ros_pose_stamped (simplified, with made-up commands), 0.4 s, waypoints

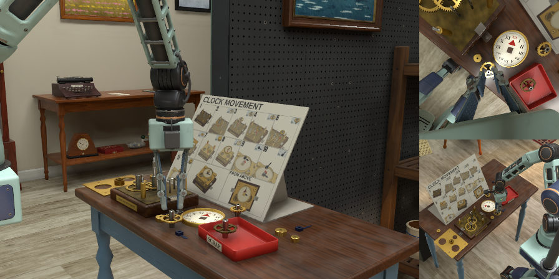R 438 5 68, 1 0 -100, 90 -43 1, 23. Base. Camera -32 -847 395, 55 81 -19, 83 -56 1
pose: {position: {x: 0.4378, y: 0.0047, z: 0.0677}, orientation: {x: 0.845, y: 0.534, z: 0.003, w: 0.003}}
gripper: {position: 0.0230}
base: {forward: 0.0000, left: 0.0000, turn_left: 0.000}

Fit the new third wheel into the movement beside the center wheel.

pose: {position: {x: 0.4369, y: 0.0056, z: 0.0464}, orientation: {x: 0.845, y: 0.534, z: 0.003, w: 0.003}}
base: {forward: -0.0001, left: -0.0001, turn_left: 0.000}
